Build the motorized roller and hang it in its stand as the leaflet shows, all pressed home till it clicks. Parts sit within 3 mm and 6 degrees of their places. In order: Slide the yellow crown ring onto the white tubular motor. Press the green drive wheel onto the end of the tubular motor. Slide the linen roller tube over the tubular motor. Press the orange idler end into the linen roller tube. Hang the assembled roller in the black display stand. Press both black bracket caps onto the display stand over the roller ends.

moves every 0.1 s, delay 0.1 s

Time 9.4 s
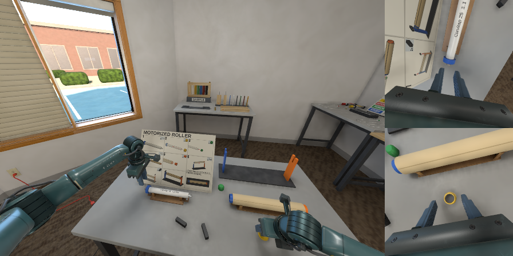C526 R569637311505592540599501485058e622577240 L437626356500600500485500401024e398577292

L500500499
hold
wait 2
R500505502 L499506501500501500500
R500511504500500499500 L497513501
R501517504 L496522502
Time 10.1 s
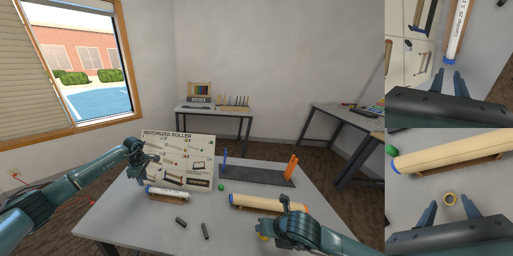C526 R569639312505592540599501485058e622577240 L437627356500600500484500401024e398577292

R501519504e497504503 L496528503
R500516502 L498529501
R500510501 L500526500
R500505500 L502522499
L503517499e506509498
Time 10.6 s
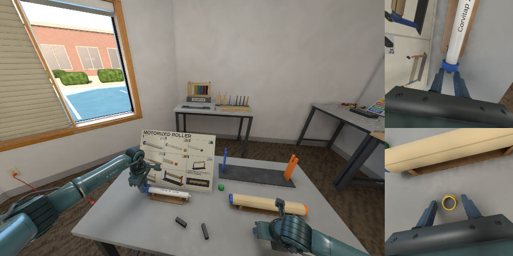C526 R569646313506591540599500485058e620580242 L436641356500600500484500401024e400581290

L504509500
L505503499
hold
hold
hold
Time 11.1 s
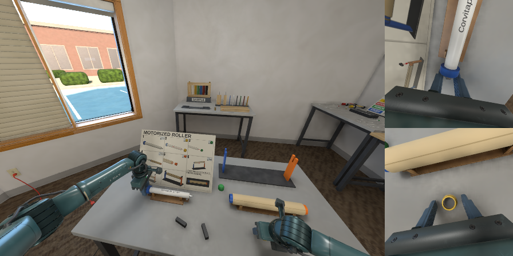C526 R569646313506591540599500485058e620580242 L437644356500600500484500401024e402584290

R500500500500500500460 L500500500500500500476
R500500500500500500460
R500500500500500500460
R500500500500500500460
R500500499500500500463
hold
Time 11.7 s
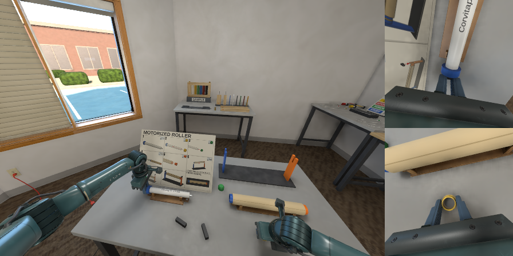C526 R569647313506592540599500485032e620580241 L437644356500600501484501401010e402583290

hold
hold
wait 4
R500493499 L500494498
R500485500500500501500 L500486498
R496474502499500504500 L501479498
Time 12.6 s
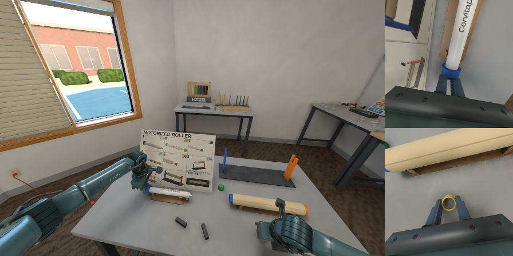C526 R569645313506592540599500485031e620579241 L437643356499600500484500401010e402583290

R492468505498500508500 L505475497500499497500
R487468507498500512500 L516475489500496494500
R485470509497501516500 L527476481500493491500
R483472510497501518500 L536479474501492488500
R482474510497501518500 L539481471501491486500
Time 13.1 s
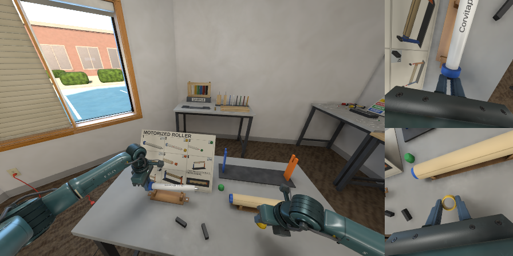C526 R563629316487592536597520484031e623574242 L446631350508600502491502400009e399581289

R482475510497501518500 L541484470500490486500
R482475510497501518500 L542485471500490486500e498513487
R482475511497501519500 L538487474501491487500
R482475510496500519500 L532489477501492488500
R482474510496500518500 L524491483500494491500
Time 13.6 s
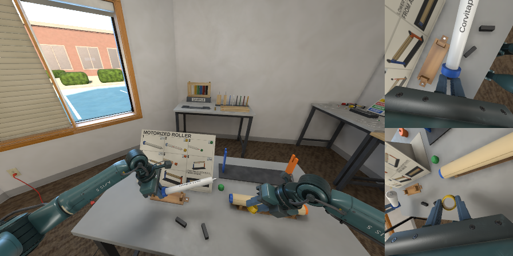C526 R554615322457585532584550480031e623572244 L466624335529595507509505401009e396586282

R482474511497501518500 L517494488500496493500
R482474511497501518500 L510496493500498496500
R482474510497501518500 L505498497500499498500
R483473510497501518500
R484474510497501518500 L500499500500500498500
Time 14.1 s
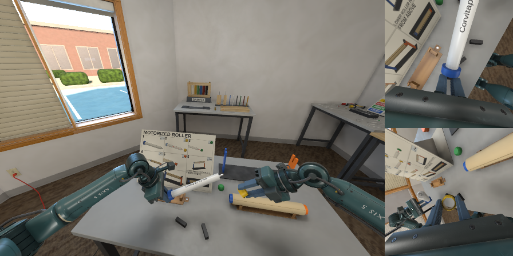C526 R544601327432568528563573476031e621574248 L473622331536593509515504401009e397589280

R485476509497501517500 L500499500
R487480508497501514500
R491485506498500510500
R494489504499500507500
R497494502500501504500
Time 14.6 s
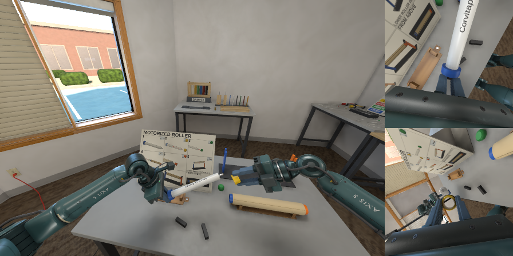C526 R538591331417550525543586472031e617578251 L473622331537593509515504401009e396589280

R498497501500500502500
R499499500500500501500
hold
hold
hold
hold
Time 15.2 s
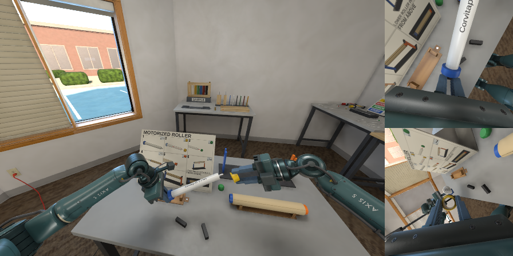C526 R537589332416547526540587471031e617578252 L473622331537593509515504401009e396589280

R497502506500500500506
R493505513
R489507518500501501500
R487508519
R484508512
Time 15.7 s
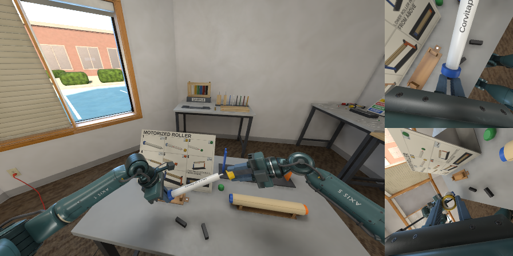C526 R534592337416547527539587471031e614580256 L473622331537593509515504401009e396589280

R482508503
R482508498
R483507497
R488505498
R494502499
